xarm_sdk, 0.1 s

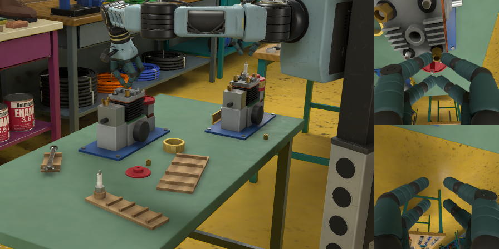R 548 -246 220, 16 -25 -95, 84 54 0, 19, tips 19 -18 131, 19 17 131, -19 17 131, -19 -17 131. L 560 291 186, 4 -29 -96, 99 15 0, 8, tips 19 12 130, 19 -12 131, -19 -7 128, -19 6 128. Base. Camera -837 1414 648, 67 -67 -32, -69 -72 3
right.set_servo_cartesian([547.7, -246.4, 219.8, -179.8, 17.3, 122.6])
right.set_gripper_position(142)
right.move_thumb(18.6, -17.8, 131.0)
right.move_index(18.6, 17.1, 131.0)
right.move_middle(-18.6, 17.3, 130.7)
right.move_ring(-18.6, -16.9, 131.3)
left.set_servo_cartesian([559.6, 290.6, 185.9, -179.8, 16.8, 98.9])
left.set_gripper_position(62)
left.move_thumb(18.6, 12.2, 130.1)
left.move_index(18.6, -12.1, 130.6)
left.move_middle(-18.6, -6.7, 128.2)
left.move_ring(-18.6, 5.8, 128.0)
base.move(0.0, 0.0, 0.0)

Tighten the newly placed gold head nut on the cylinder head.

right.set_servo_cartesian([547.6, -246.6, 219.8, -179.9, 17.2, 122.6])
right.set_gripper_position(140)
right.move_index(18.6, 16.6, 131.0)
right.move_middle(-18.6, 17.4, 130.7)
right.move_ring(-18.6, -17.1, 131.3)
left.set_servo_cartesian([549.0, 291.5, 186.0, -179.9, 17.3, 62.7])
left.set_gripper_position(0)
left.move_thumb(18.6, 5.0, 127.3)
left.move_index(18.6, -0.5, 126.0)
left.move_middle(-18.6, -2.5, 126.5)
left.move_ring(-18.6, 1.6, 126.2)
base.move(-0.1, 0.0, 0.0)
